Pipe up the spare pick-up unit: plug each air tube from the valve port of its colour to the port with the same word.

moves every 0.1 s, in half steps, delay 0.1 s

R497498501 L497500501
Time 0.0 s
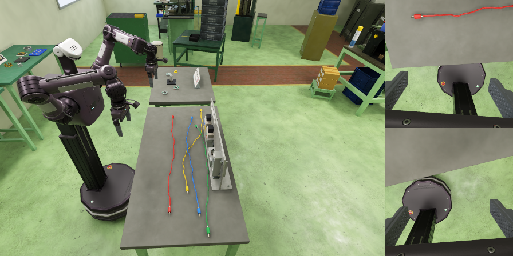C540 R419673451500600500489500401110e346606430 L442667560500600500489500401110e375602599

B502499501
L497498501 B508495503
B516491505
B523486507
B530482509
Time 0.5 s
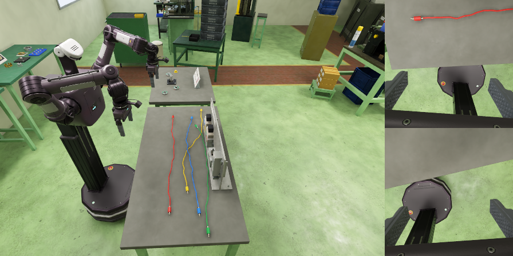C540 R423672450500600500490500400110e350606428 L445667558500600500490500400110e378602597

B536479512
B541476513
B544474514
B546473515
B548472516
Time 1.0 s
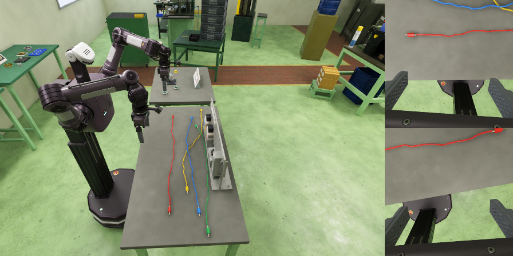C540 R449673439500600500495500400110e374606416 L465667549500600500495500400110e395602585

B549472516
B547472515
B545474514
B542476514
B537478512
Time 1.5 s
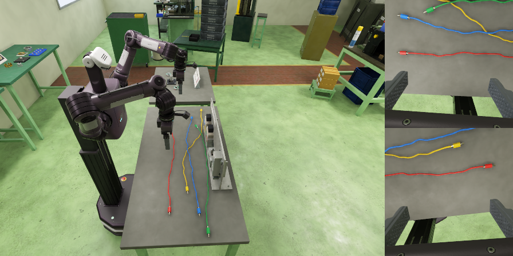C540 R479673429500600500501500400110e406606401 L489667539500600500501500400110e416602572

B531481510
B524485508
B517490506
B510494504
hold
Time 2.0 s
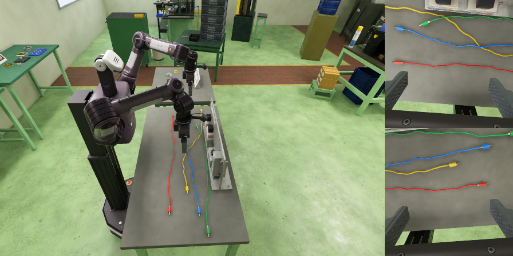C540 R495673424500600500504500400110e425606393 L502667535500600500504500400110e429602565

hold
hold
hold
hold
hold
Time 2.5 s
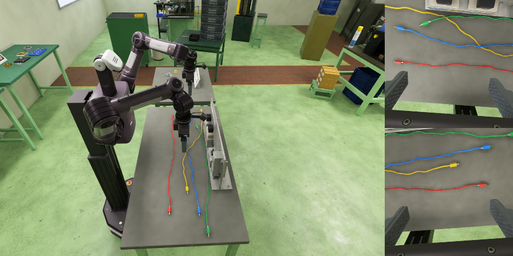C540 R495673425500600500504500400110e426606393 L501667536500600500504500400110e430602564

hold
hold
hold
hold
R497492501e507492505 L497492501e506494496
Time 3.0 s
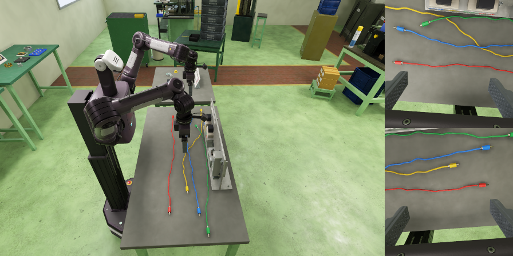C540 R495673425500600500504500400110e426606393 L501667536500600500504500400110e430602564

R500480500e507480505 L500480500e506482496
R499466502e508468503 L497468501e506468496
R496458501e505460504 L496458501e505462493
R496448501e503456510 L496448501e504458489
R497450501e505456510 L497450503e504460489
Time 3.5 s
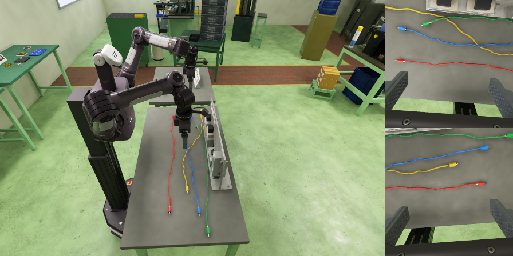C540 R496665425500600500504500400110e426600393 L502659535500600500504500400110e430595564

R497456501e506458506 L497458503e505462493
R497460501e505460504 L497462501e506462494
R497462501e506462502 L498464499e508464496
R497462501e506462502 L497462501e508464496
R497460501e507460505 L497460501e506462496
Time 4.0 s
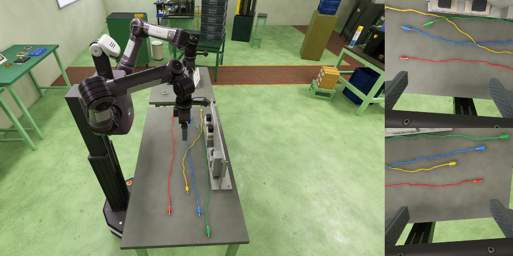C540 R496653425500600500504500400110e426588394 L502647535500600500504500400110e429584563

R497458501e507460505 L497458501e504460495
R497460501e506460502 L495460502e506462496
R497462501e506462502 L495462502e507462498
R497460501e506460502 L497462501e508462496
R497458501e507460505 L497460501e506460494
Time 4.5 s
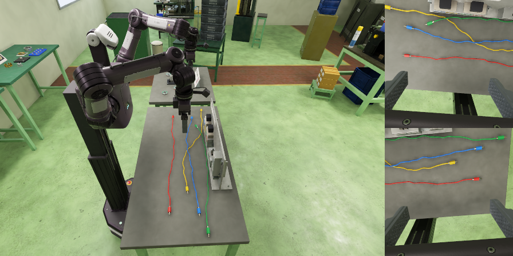C540 R496642425500600500504500400110e426577394 L502636536500600500504500400110e429573563

R497460501e505460504 L497460501e506462496
R496462501e506462502 L496462501e507462498
R496468501e507464498 L496468501e508464503
R497478501e510472497 L497480501e509474503
L497492501
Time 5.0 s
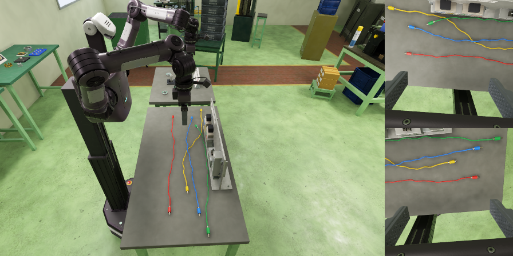C540 R496632425500600500504500400110e426566393 L502626535500600500504500400110e430562563

hold
hold
hold
hold
R496504499501500498460 L506500500497500497460
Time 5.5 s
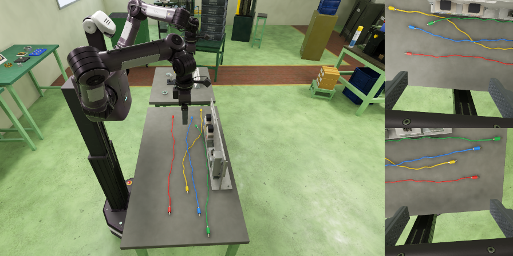C540 R496631425500600500504500400110e426565393 L502626535500600500504500400110e430560564

R501514496502502494460e498506489 L522506497492502493460
R508528488505504491460e490512475 L545514493485502488460
R514542484507506487500e489526458 L567520490480504484500
R520556480509506482460 L586528486475504476460
R522566474512508479460 L597534484468504470460e545570569
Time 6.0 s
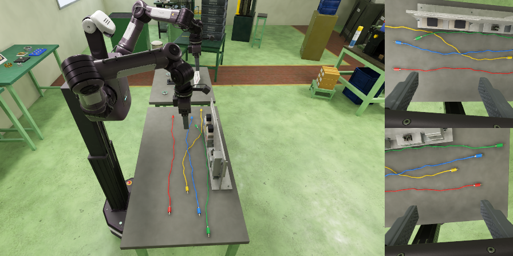C540 R499640422508600504501504400077e424568387 L514629534510599488501487401074e434565570

R521570471512508477460 L596538485467502467463e546586574
R520570473512510477500 L595540489470500466500e537582564
R519568475512510477500 L590544492471500462500e525576556
R519568475511510476500e487586447 L583546493474498461500e516572550
R520570473509512476500 L573548496475494462500e510572544
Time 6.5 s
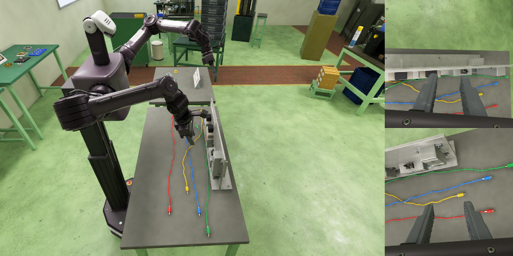C540 R506660414530594515495517402033e420587368 L542642530539584462491462408030e443585588

R522570474509512476500 L567550496478492460500e508570537
R521570476510512478500 L558552497481488459500e506566532
R521570476508514477500 L547550498483484458500
R519570477506516477500 L532546499487480459500
R516572480506518477500 L521540501490476462500
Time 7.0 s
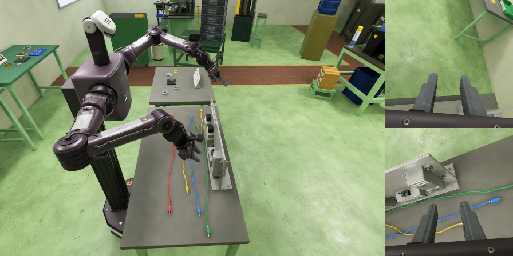C540 R513680407551584518487528405030e413616357 L559656529570555456485451414030e445603598

R509572482505520479500e460636511 L508534503493472466500
R500572481505522480500e450608521 L494528504496468469500
R492568480504524482500e443584524 L483520507499464474500
R484564479502526484500 L471514511501460479500
R479558482501526485500 L457512519503458484500
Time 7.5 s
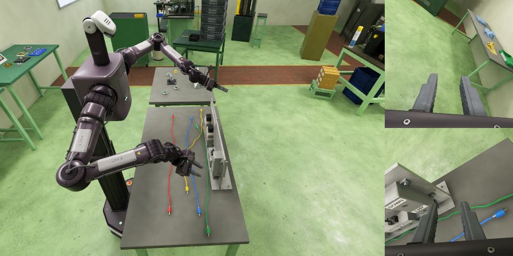C540 R515700401569572509474536410030e400651361 L559664530593530479497451413030e446614601

R474552484502526488500 L444514527504458489500e515514488
R470546489501526492500 L432514535504456495500e508516494
R469544491499528496500 L426516542502456501500
R468540495499528497500 L421518544499460502500
R465538496498528499500 L420524546498464506500
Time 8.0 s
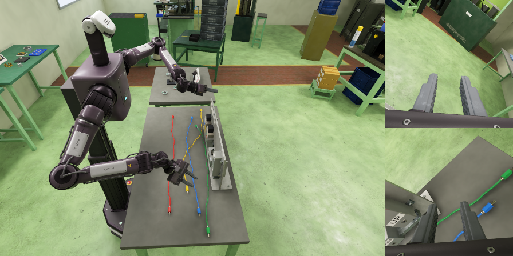C540 R507715397574567491454539420030e385662368 L541669538595525519529453417030e447620600

R462534499497530501500 L417530549495466509500
R461528501499530504500e507508505 L413536554494466511500
R461524501500530506500e515506499 L412550558490466516500
R462522499499528508500 L416570557488466521500
R463522497500528511500 L426588559487468525500
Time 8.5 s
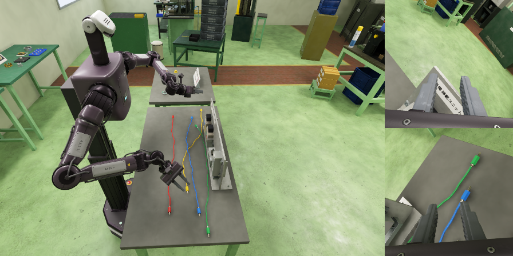C540 R497724397565569470432536436030e384665370 L517680552580538545559453435030e435645606

R465522498502528513500 L439600559485470524500
R465522498501526515500 L444606556485472524500
R467524497501526515500 L444606555484474526500
R468530495504526514500 L441606551484474526500
R469534491505524517500 L438606550482474526500
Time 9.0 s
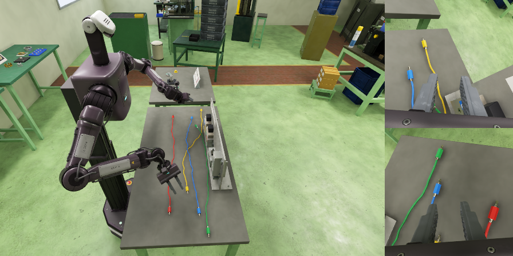C540 R488731396546577456414526456030e389668371 L501708567553563556585463461030e418660607

R470540489507524517500 L436602547482476526500
R472542488507522517500 L432600548482476526500
R471548487507522517500 L429596551484476526500
R474550484508522518500 L427590555485476524500
R476548483508520518500 L431582552486478522500
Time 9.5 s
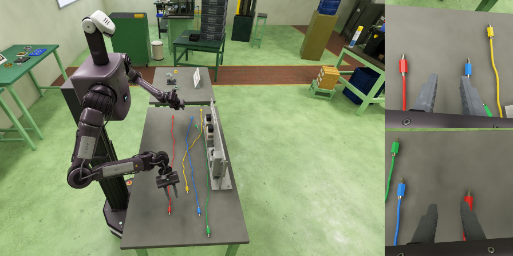C540 R480744393522586454403512478030e386680383 L483736581522582553598482488030e397677598

R478546486507518515500 L435572547488480521500
R481538487507516511500 L447558536490484518500
R486528491506512508500 L459546526489488513500
R489518494502508507500 L472530513490492509500
R493510495501504504500 L483518505494496504500
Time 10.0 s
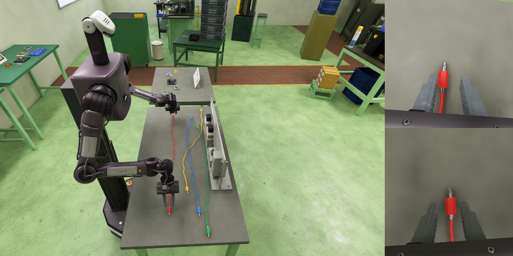C540 R475755389504590457400501493030e386689395 L468754591499590544600498505030e382688580

L493508502499498502500
R498500499
L500498500500500500500
hold
hold
L498498499
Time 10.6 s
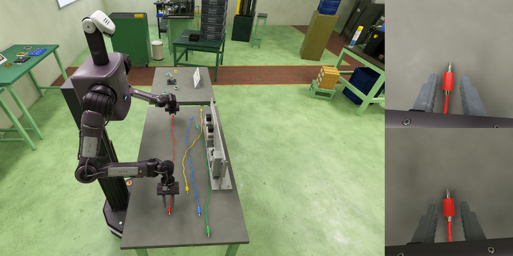C540 R475755389502590457400500494030e387689396 L466756592497591542600500507030e381690577

R498498499 L496496499
R496498499
R496498499
hold
hold
R501516498500502500500 L500516500500502500500
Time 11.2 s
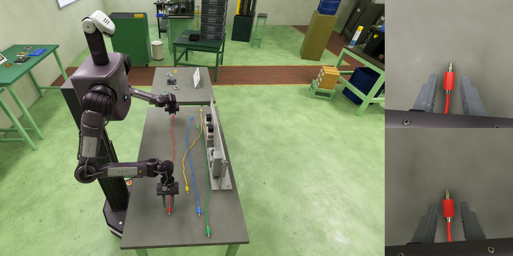C540 R475755389502590457400500494030e386689396 L466755591497591542600500506030e381690577

R501534498500504500500 L500534500500504500500
R501534498 L500536500
R500526500 L498528499
R497520501 L498520499
R497514501 L498512499
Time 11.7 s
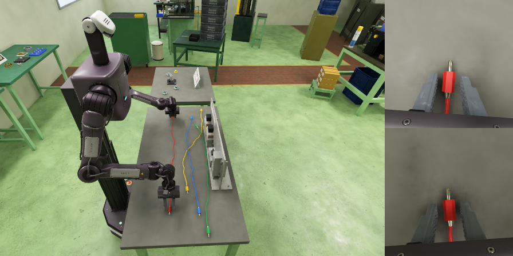C540 R475763388501590457400499496030e388691398 L467763591498591542600500505030e381691575

R498506499 L497506501
hold
hold
R498500499500500500469 L497500501500500500470
hold
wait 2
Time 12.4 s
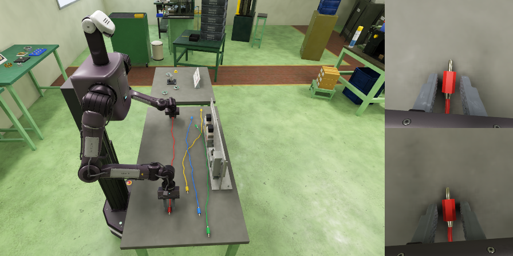C540 R475764388502591458400500495030e389691398 L467764592498591542600500505030e382692574

hold
hold
hold
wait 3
R497494501 L500494500500502500500
R499484502500496500500 L501484498500506500500
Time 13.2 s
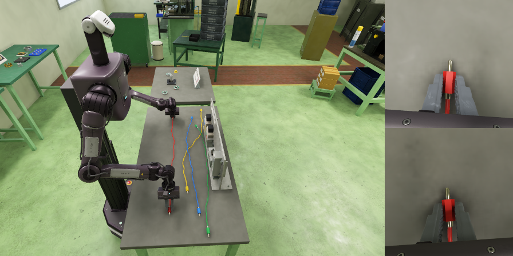C540 R475764388502591458400500496015e389691398 L466764592498591542600500505016e382692574

R505472510501490498500 L504472489501510498500
R511466523501484496500 L511466476499514497500
R518468540501476496500 L520468461499522497500
R525472554501472498500 L528472444499528497500
R532478565501468496500 L536478434499534496500
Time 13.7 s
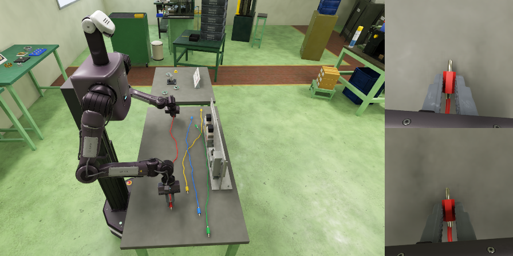C540 R478757394508591459401502483015e387689396 L469757586504591542600499492016e381690577

R537484570501464496500 L538484429499536496500
R534488572501462496500 L539488427499538496500
R533490573502462494500 L537492426498538495500
R533492573504462495500 L537494426497536497500
R531494573503464497500 L538494424497536497500
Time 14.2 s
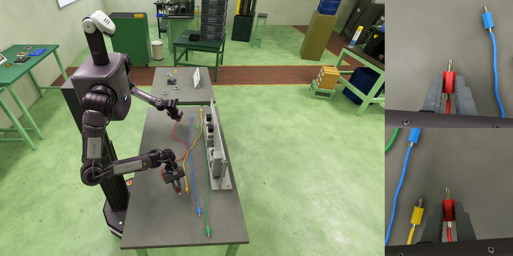C540 R487753413525590465413505451015e394688392 L481753567522590537591495459016e387689582

R533496573503464497500 L538496422497538497500e526508492
R533496573503462497500 L538496424495538496500
R533496575503462497500e526510516 L535496425495538496500
R531496575503464497500e527510518 L534496423497538497500
R529494574505464498500e523514525 L536494424497536497500
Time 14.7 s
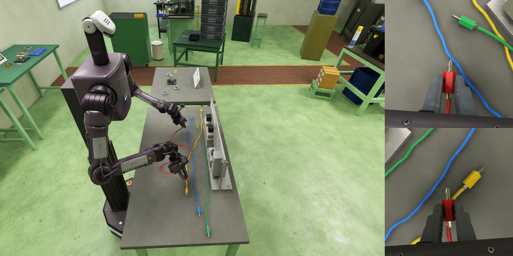C540 R497752434538590479436508423015e402691395 L492752546536590524570491429016e395691579

R531494575505462498500 L536494424495536496500
R531496573505462498500 L536494424495538496500
R533496575505464498500 L536496424496538499500
R533494573505464498500 L539494425496536499500
R537494570504464499500 L541494427494536498500
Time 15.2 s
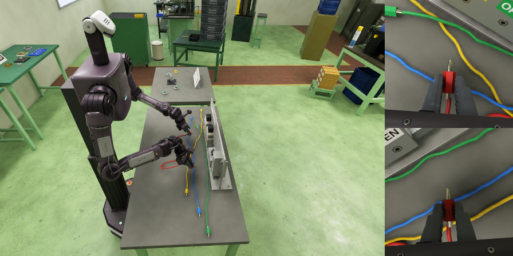C540 R506751455544590497468513406015e409695403 L503751524543590507540487409016e403695570

R539496565504466499500 L541496434494534498500
R541496559504468499500 L542496441496530499500
R538496543503474499500 L541496455498526499500
R532496528503482499500 L537496473498520499500
R524496515503488499500 L526498486498512499500
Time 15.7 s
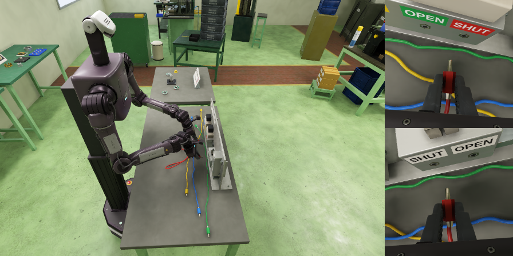C540 R517751472542589514498516401015e418697415 L515751508544589490510484402016e413698557

R517496506 L517498495498506499500
R506498500500498500500
hold
hold
hold
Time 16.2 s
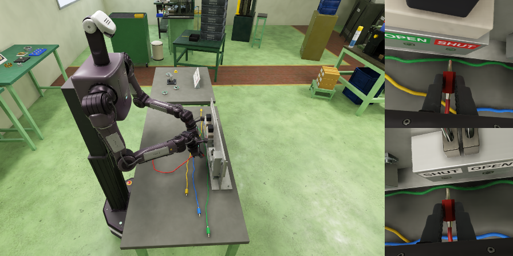C540 R521750474542589518505517402015e422697418 L520751506543589486504483402016e416697554

hold
hold
L499498502
hold
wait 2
R506498500 L506498500
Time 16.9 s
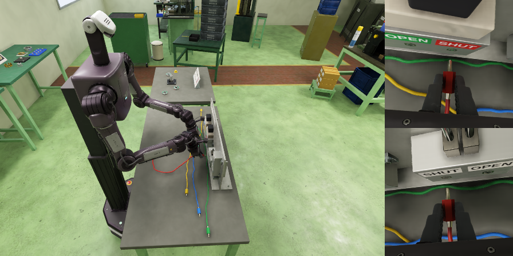C540 R521751474542589517504517402015e422697418 L520751506543589486504483402016e416697554

R515498501 L516498502
R516498502 L517500500
R515498501 L515498499
R513498498 L515498501
R513498500 L512498502
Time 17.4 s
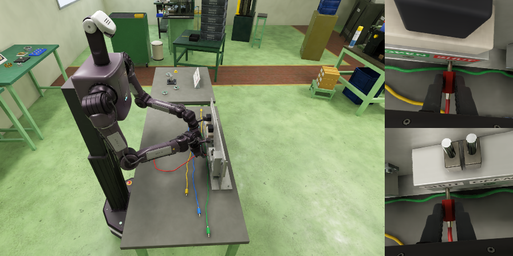C540 R525750474542589518505517402015e425696420 L524750506543589486504483402016e419697553

R508498501
L508498503
hold
hold
R515498501 L516500502
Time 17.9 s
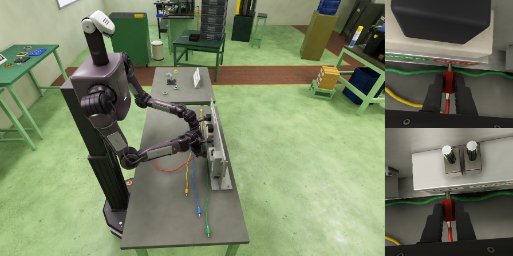C540 R526750474541589517505517402015e426696421 L525750506543589486504483402016e421696552

R525498501e525490501 L527500501
R527500501501500496500e524490498 L527500501
R525500501 L529500502499498496500
R525500501 L529500502
R521500501499502496500 L525500502
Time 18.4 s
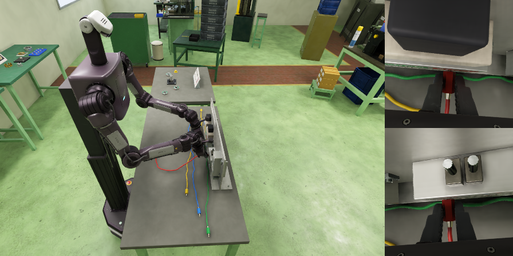C540 R529751474542589518505517402015e430694421 L528750506543589487504483401016e424695551

R521500501 L523500502
hold
hold
R508498501503502499500 L510500501
R498498499 L499498502499498497500
